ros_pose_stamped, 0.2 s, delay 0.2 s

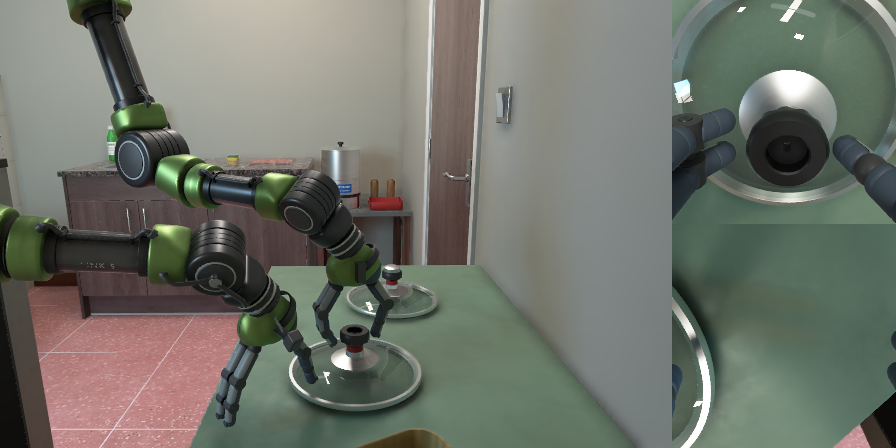R 472 -30 36, 0 0 -100, -64 -77 0, 126, tips 0 -75 145, 12 74 146, -12 74 146. L 576 98 80, -1 0 -100, 90 43 -1, 61, tips 0 40 145, 12 -38 146, -12 -38 146. Base. Camera 685 -646 447, -17 96 -23, 98 18 -1
right_pose: {position: {x: 0.4716, y: -0.0295, z: 0.0360}, orientation: {x: 0.941, y: -0.340, z: -0.002, w: 0.001}}
right_gripper: {position: 0.1261}
right_thumb: {thumb_x: 0.0000, thumb_y: -0.0749, thumb_z: 0.1453}
right_index: {index_x: 0.0115, index_y: 0.0739, index_z: 0.1464}
right_middle: {middle_x: -0.0115, middle_y: 0.0738, middle_z: 0.1464}
left_pose: {position: {x: 0.5757, y: 0.0984, z: 0.0796}, orientation: {x: -0.533, y: -0.846, z: 0.005, w: 0.006}}
left_gripper: {position: 0.0609}
left_thumb: {thumb_x: 0.0000, thumb_y: 0.0398, thumb_z: 0.1449}
left_index: {index_x: 0.0115, index_y: -0.0382, index_z: 0.1461}
left_middle: {middle_x: -0.0115, middle_y: -0.0381, middle_z: 0.1464}
base: {forward: 0.0000, left: 0.0000, turn_left: 0.000}

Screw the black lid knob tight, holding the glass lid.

right_pose: {position: {x: 0.4718, y: -0.0297, z: 0.0357}, orientation: {x: 0.940, y: -0.340, z: -0.002, w: 0.001}}
right_thumb: {thumb_x: 0.0000, thumb_y: -0.0752, thumb_z: 0.1455}
right_middle: {middle_x: -0.0115, middle_y: 0.0736, middle_z: 0.1464}
left_pose: {position: {x: 0.5789, y: 0.0982, z: 0.0807}, orientation: {x: -0.050, y: -0.999, z: 0.001, w: -0.001}}
left_gripper: {position: 0.0615}
left_thumb: {thumb_x: 0.0000, thumb_y: 0.0400, thumb_z: 0.1449}
left_index: {index_x: 0.0115, index_y: -0.0386, index_z: 0.1462}
left_middle: {middle_x: -0.0115, middle_y: -0.0384, middle_z: 0.1464}
base: {forward: -0.0001, left: 0.0000, turn_left: 0.000}
